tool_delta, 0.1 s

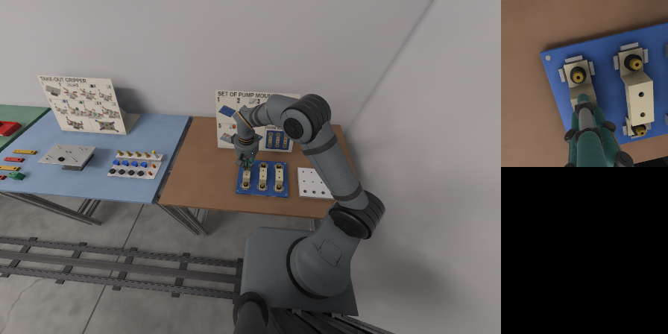R -16 678 455, 0 100 1, 91 0 42, 14. Base. Head 5 56. Camera 1589, 0 83 56, 100 0 0

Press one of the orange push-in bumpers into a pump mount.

R500500502500500500515 B500500500
